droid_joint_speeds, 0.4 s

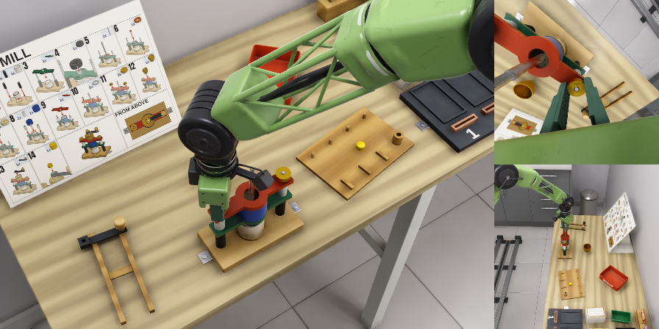R joints -11 46 89 0 45 167, 928 173 133, 0 0 -100, -42 91 0, 26. Torso joints 664. Base. Camera 575 704 1099, 30 -53 -79, -87 -50 1

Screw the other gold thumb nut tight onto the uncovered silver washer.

[0.01, 0.00, 0.00, 0.03, 0.01, 0.03, 0.65, 0.000, 0.000, 0.000, 0.000]
